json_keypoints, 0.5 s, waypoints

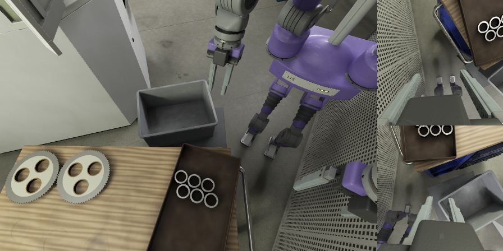R 426 -277 976, 23 4 -97, 9 -100 -1, 30. L 591 43 1009, 0 0 -100, 0 -100 0, 80. Camera 753 -147 1402, -37 -28 -89, -53 84 -5
{"right": {"points": [398.0, -281.2, 1092.3, 423.3, -252.3, 975.9, 428.0, -301.6, 975.2]}, "left": {"points": [590.7, 42.9, 1128.6, 590.8, -7.4, 1008.7, 590.7, 92.6, 1008.4]}}

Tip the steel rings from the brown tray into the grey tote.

{"right": {"points": [453.6, -195.3, 1057.3, 499.6, -159.6, 949.4, 508.2, -208.4, 948.3]}, "left": {"points": [590.7, 51.0, 1131.5, 590.7, 1.0, 1011.5, 590.7, 101.0, 1011.6]}}
